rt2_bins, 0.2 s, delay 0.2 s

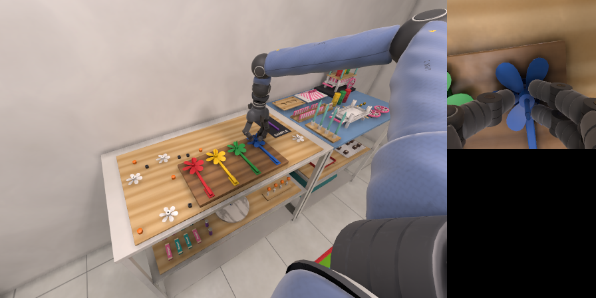R 727 -542 70, 0 0 -100, -15 -99 0, 16, tips 0 -19 177, 15 17 177, -15 22 178. Base. Head -28 41. Camera 130 -47 660, 66 -35 -66, -47 -89 0

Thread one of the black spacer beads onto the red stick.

0 128 128 134 128 128 128 226 128 128 128 128 128 128 128 127 128 128 128 128 128 128
